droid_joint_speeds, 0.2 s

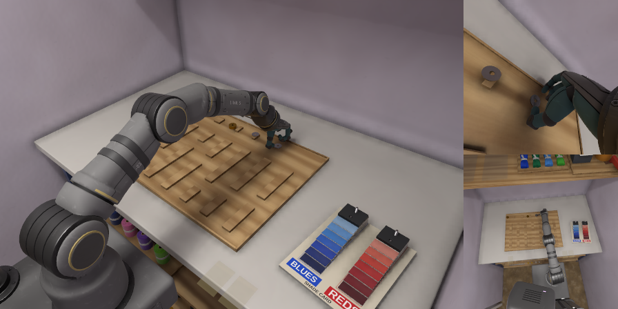R joints -9 62 -11 54 -6 29 26, 704 16 14, 0 0 -100, 97 -25 0, 21, tips 13 16 90, 14 62 91, 5 37 62. Torso joints 514. Base. Camera -25 -444 651, 58 53 -62, 65 -76 -4

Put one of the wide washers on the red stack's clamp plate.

[0.00, 0.06, -0.01, -0.02, 0.00, -0.04, 0.01, 0.74, 0.000, 0.000, 0.000, 0.000, 0.000, 0.000, 0.000, 0.000, 0.000, 0.000, 0.000, 0.000, 0.00]
